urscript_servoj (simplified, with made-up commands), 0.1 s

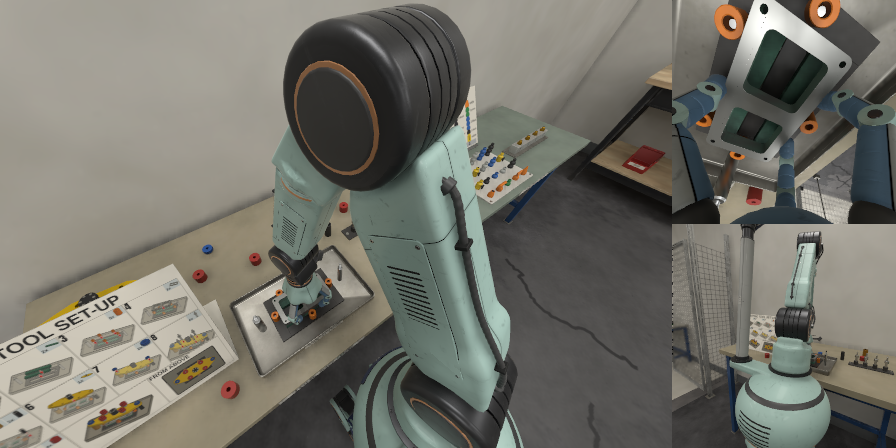R joints -15 18 138 -6 17 -160, 297 84 46, 0 0 -100, -100 -1 0, 83, tips 0 -65 146, 33 25 146, -35 24 146. Torso joints 287. Base. Camera 35 166 694, 53 -37 -77, -57 -82 0
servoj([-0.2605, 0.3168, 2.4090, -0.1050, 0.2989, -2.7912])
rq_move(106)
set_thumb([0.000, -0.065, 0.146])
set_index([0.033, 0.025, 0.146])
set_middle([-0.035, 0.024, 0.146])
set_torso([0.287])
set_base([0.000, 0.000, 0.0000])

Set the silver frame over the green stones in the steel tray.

servoj([-0.2591, 0.3152, 2.4214, -0.1156, 0.2760, -2.7821])
rq_move(133)
set_thumb([0.000, -0.034, 0.144])
set_index([0.029, 0.002, 0.142])
set_middle([-0.033, 0.004, 0.143])
